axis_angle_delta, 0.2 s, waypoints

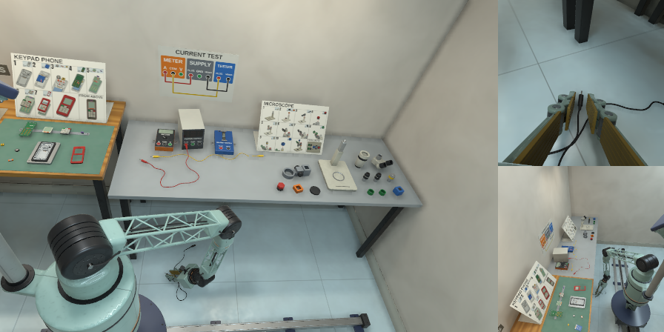R 477 -139 42, 28 64 -72, 91 -40 -1, 26. Base. Camera -419 -396 1940, 73 -5 -69, 10 -98 17

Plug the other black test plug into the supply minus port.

position: 0.2 0.4 -0.8; rotation: -0.67 -0.43 -0.60 0.5
base: 0.0 0.0 0.0
